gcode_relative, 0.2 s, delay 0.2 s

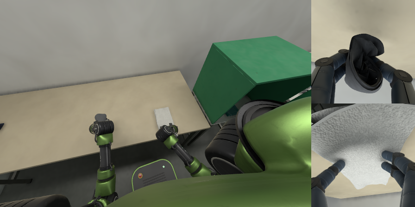R 368 -210 828, 47 -5 -88, 18 98 4, 67, tips 0 -43 145, 12 42 147, -12 42 147. L 511 235 922, 61 -1 -79, -5 100 -5, 14, tips 0 16 145, 12 -15 147, -12 -16 147. Base. Head -18 55. Camera 100 -22 1617, 54 -18 -82, -31 -95 0

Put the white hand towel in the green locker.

T1 G91 G1 X-4.5 Y0.3 Z0.6 A0.0 B0.0 C0.0 S68.5
T1 M100 (thumb) 0.0 -1.2 0.0
T2 G91 G1 X0.0 Y0.0 Z0.0 A0.0 B0.0 C0.0 S0.0
